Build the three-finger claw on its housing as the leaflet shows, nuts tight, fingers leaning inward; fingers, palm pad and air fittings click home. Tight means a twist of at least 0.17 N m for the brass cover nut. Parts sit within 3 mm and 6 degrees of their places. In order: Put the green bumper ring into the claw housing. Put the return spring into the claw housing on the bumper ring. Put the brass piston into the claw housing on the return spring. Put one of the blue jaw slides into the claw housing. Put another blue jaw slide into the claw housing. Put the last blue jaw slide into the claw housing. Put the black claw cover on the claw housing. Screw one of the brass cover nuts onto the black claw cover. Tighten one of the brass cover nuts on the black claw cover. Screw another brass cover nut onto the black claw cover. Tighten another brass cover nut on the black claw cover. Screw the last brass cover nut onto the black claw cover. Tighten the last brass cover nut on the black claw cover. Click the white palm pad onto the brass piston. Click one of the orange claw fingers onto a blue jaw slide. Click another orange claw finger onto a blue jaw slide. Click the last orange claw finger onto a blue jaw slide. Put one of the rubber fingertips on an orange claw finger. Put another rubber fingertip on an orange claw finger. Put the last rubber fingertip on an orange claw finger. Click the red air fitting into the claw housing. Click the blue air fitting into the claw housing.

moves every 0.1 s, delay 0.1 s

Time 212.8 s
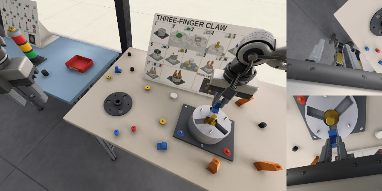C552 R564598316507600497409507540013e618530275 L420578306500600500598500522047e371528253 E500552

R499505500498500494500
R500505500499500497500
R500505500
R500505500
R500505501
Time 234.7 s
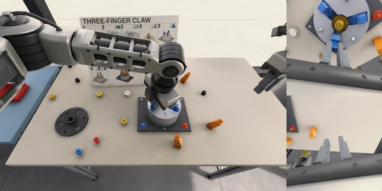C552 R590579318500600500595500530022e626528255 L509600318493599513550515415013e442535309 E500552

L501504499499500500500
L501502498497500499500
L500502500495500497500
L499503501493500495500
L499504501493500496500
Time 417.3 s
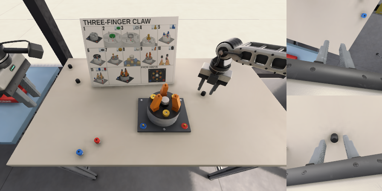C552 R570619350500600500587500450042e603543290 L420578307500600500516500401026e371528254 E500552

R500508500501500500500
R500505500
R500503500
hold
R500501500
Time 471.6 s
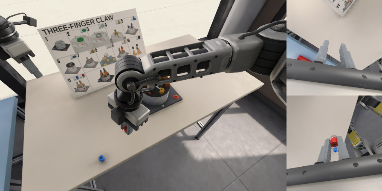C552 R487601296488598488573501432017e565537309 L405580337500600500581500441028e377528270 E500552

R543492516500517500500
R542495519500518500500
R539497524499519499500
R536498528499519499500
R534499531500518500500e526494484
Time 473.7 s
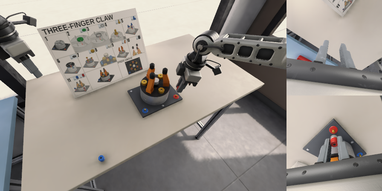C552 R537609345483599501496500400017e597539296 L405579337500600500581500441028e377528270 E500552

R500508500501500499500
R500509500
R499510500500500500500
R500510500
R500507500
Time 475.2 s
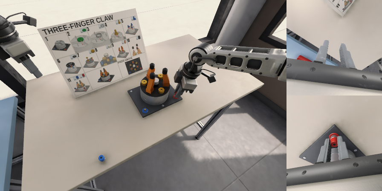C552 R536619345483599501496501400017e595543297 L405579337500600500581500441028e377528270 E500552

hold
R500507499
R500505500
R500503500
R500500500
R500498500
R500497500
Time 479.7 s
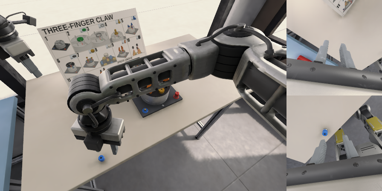C552 R470604279499598482599499488041e540540308 L405579337500600500581500441028e378528270 E500552

R489517498501495501500
R496510500
R499503500
R501501500500500500500
hold
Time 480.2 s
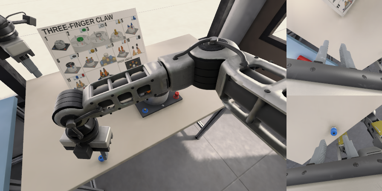C552 R463611277499599483600500496041e532544305 L405579337500600500581500441028e377528270 E500552

hold
R500504501
R500509502
R501512502
R500512501
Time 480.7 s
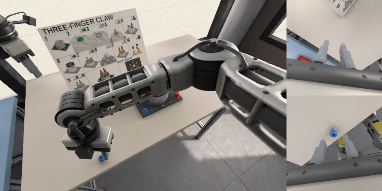C552 R464612277500599483600500496041e532545305 L405579337500600500581500441028e377528270 E500552

R500513500
R500513500
R500511500
R500508500
R500505500
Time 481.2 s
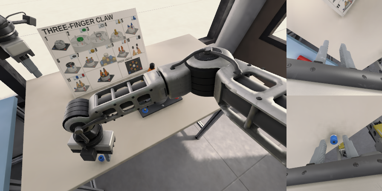C552 R464619278500599483600500496041e532548304 L405579337500600500581500441028e377528270 E500552

R500503500
hold
hold
R500500500500500500460
hold
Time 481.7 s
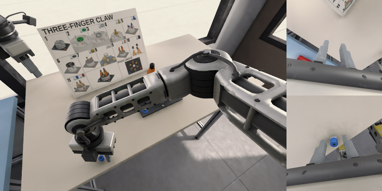C552 R464621278500599483600500496041e532549304 L405579337500600500581500441028e377528270 E500552

hold
hold
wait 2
R501491501
R502483503500498500500
R508481510500490500500
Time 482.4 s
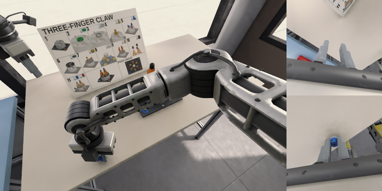C552 R464620278499599483600500496017e532548304 L405579337500600500581500441028e377528270 E500552

R514483516500481500500
R518487521500473500500
R519490523500469500500
R518493522500467500500
R517496520500466500500
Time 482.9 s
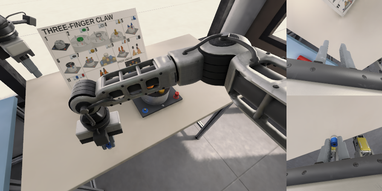C552 R470612286505599484596500529017e538542307 L405579337500600500581500441028e377528270 E500552

R516497519501467500500
R514497518501467500500
R513498517500466499500
R513499516500466499500
R512499515500466500500
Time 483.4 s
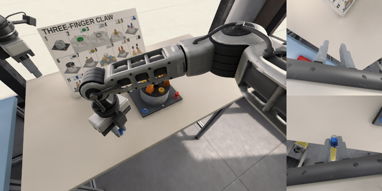C552 R480609297514599491554500584017e542538308 L405579337500600500581500441028e377528270 E500552

R512498516500466500500
R512498517500467500500
R512499516500467500500
R512500517500466500500
R513500518500466500500
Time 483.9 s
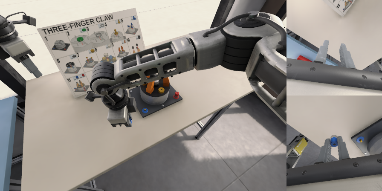C552 R487609306517599502492500600017e547534309 L405579337500600500581500441028e377528270 E500552

R514499519500467500500
R515499521500467500500
R518500525500467500500
R520500527500468500500
R517500523500475500500
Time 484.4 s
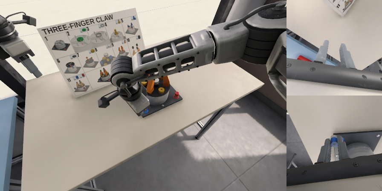C552 R495609318512599511434500575017e557531310 L405579337500600500581500441028e377528270 E500552

R513500517500483499500
R507501510501491499500
hold
hold
hold
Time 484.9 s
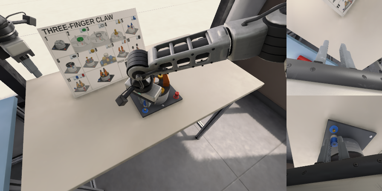C552 R501609326509598515416500554017e563530309 L405579337500600500581500441028e377528270 E500552

R499502499499500500500
R498506500
R498508500
R499509500
R500509500500500501500
R500509500
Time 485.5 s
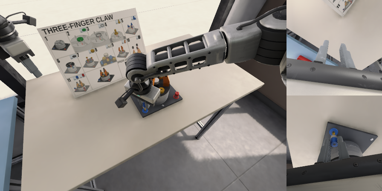C552 R500612326509599514416500554017e562532310 L405579337500600500581500441028e377528270 E500552

R501507500
R500505500
R500505500
R500506500
R500506500
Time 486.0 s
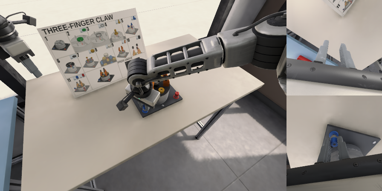C552 R500616326508599514415500553017e562534309 L405579337500600500581500441028e377528270 E500552

R499506500
R499506500
R500505499
R500508499
R500510499
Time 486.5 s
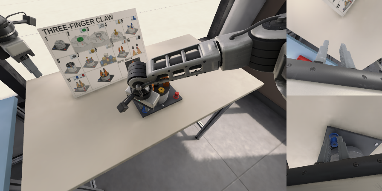C552 R500618326509599515416499554017e561535310 L405579337500600500581500441028e377528270 E500552

hold
hold
R499507499
R499505499
R499502499e499499500
R499500499e500497500
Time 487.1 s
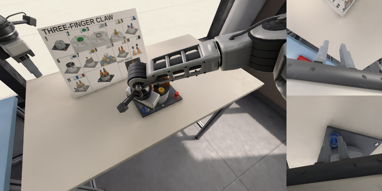C552 R500618326509599515416500554017e561535310 L405579337500600500581500441028e377528270 E500552

R499498499e500498500
R499497499e501498500
R499496499e501498500
Re501498500
hold
hold
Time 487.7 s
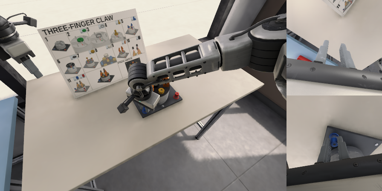C552 R500619326509599514416500554017e561535309 L405580337500600500581500441028e377528270 E500552

R500500499500500500500
hold
hold
hold
R500500500
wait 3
R500500500500500500510
R500500500500500500509
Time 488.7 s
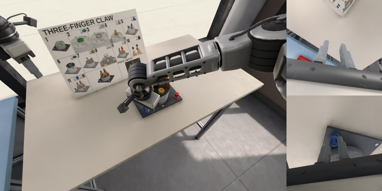C552 R500619326509599514416500554017e561535309 L405580337500600500581500441028e377528270 E500552

hold
hold
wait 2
R500488499499500500500
R501476499
R503467498499500501500
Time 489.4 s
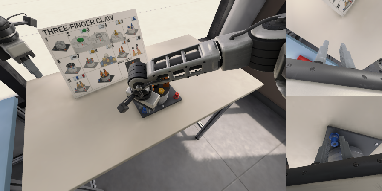C552 R500617325509599514416500554026e561534309 L405580337500600500581500441028e377528270 E500552

R507463496498500501540
R511463495497500501540
R515465493497500501540
R518470491497500501500
R520474490497500501500
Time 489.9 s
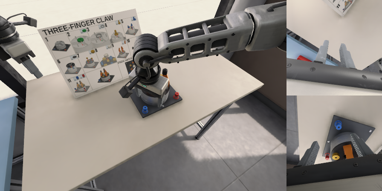C552 R505598323506599510415500553080e570524308 L405580337500600500581500441028e377528270 E500552

R523478488497500502500
R527481487497500502500
R530484485497500501500
R532486484497500501500
R535489482497500501500e537494477
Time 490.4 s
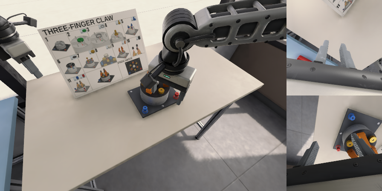C552 R519585316503600505415500553080e587518301 L405580337500600500581500441028e377528270 E500552

R538492481497500502500
R539495481497500501500
R537497482497500501500
R529499486
R520501490
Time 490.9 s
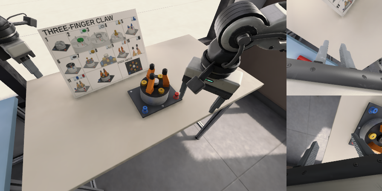C552 R539581306500600500415500553080e608518285 L405580337500600500581500441028e377528270 E500552

R510501495
hold
hold
hold
hold
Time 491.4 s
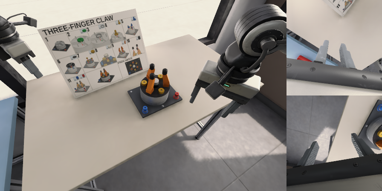C552 R545581304500600500415500553080e613519280 L405580337500600500581500441028e377528270 E500552

hold
hold
hold
hold
hold
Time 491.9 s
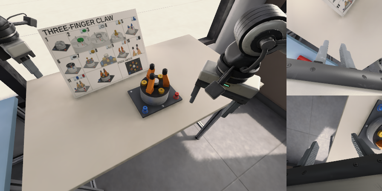C552 R545581304500600500415500553080e613519280 L405580337500600500581500441028e377528270 E500552

hold
hold
hold
hold
hold
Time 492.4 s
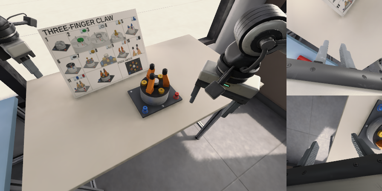C552 R545581304500600500415500553080e613519280 L405580337500600500581500441028e377528270 E500552

done
